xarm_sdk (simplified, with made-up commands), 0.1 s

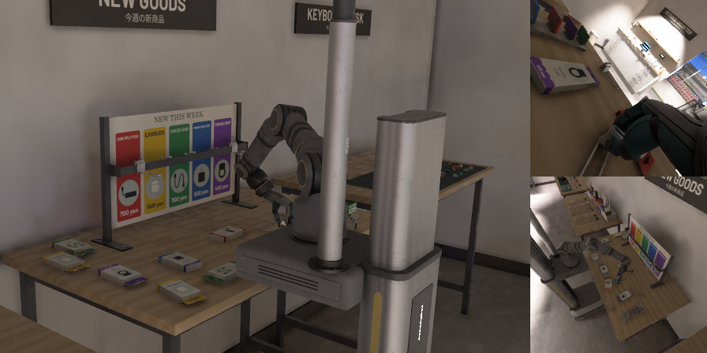R 372 -317 31, -10 -4 -99, -94 -34 11, 13, tips 13 26 104, 18 51 105, 4 52 105. Base. Camera -682 1275 622, 57 -79 -22, -81 -59 3
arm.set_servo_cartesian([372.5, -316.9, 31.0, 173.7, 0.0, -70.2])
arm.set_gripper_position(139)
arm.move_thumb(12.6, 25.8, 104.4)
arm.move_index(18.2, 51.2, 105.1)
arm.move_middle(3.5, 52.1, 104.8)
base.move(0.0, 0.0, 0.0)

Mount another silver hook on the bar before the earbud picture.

arm.set_servo_cartesian([372.5, -317.0, 54.6, 173.7, 0.0, -70.3])
arm.set_gripper_position(0)
arm.move_thumb(13.7, 38.4, 100.5)
arm.move_index(17.6, 43.5, 102.5)
arm.move_middle(3.6, 48.3, 103.2)
